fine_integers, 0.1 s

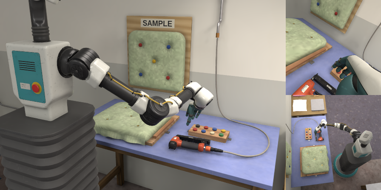R 497 -482 143, 3 29 -96, 96 25 11, 74, tips 15 5 124, 21 97 125, 4 92 125, -12 77 122, -29 80 109. Base. Camera -851 -819 749, 86 39 -32, 41 -91 -1
49663,-48198,14285,-17977,-23556,-3866,7430,1509,533,12410,2080,9701,12548,410,9225,12548,-1226,7740,12193,-2899,7971,10936,0,0,0

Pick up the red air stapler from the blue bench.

47812,-48113,9456,-18108,-23367,-3341,7425,1516,541,12412,2076,9704,12546,414,9239,12550,-1221,7670,12140,-2887,7970,10938,7,-2,0
